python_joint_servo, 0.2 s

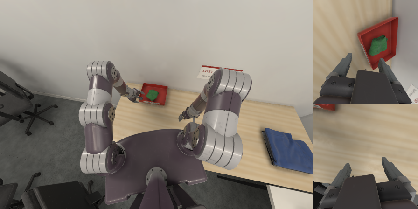R joints 29 -18 79 111 32 4 -60, 241 -279 944, 10 -1 -100, -2 -100 1, 94. L joints -10 56 6 103 -74 -19 124, 506 43 910, 27 -36 -89, 55 -70 45, 81. Torso joints 808. Base. Camera 6 -13 1665, 47 -9 -88, -18 -98 0
right.servo_j([0.509, -0.322, 1.381, 1.930, 0.562, 0.075, -1.046])
right.gripper.move(0.094)
left.servo_j([-0.168, 0.981, 0.101, 1.803, -1.295, -0.328, 2.169])
left.gripper.move(0.081)
torso.move(0.808)
base.move(0.000, 0.000, 0.000)

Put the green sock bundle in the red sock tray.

right.servo_j([0.509, -0.323, 1.381, 1.930, 0.562, 0.074, -1.046])
left.servo_j([-0.125, 0.889, 0.145, 1.893, -1.234, -0.318, 2.092])
left.gripper.move(0.084)
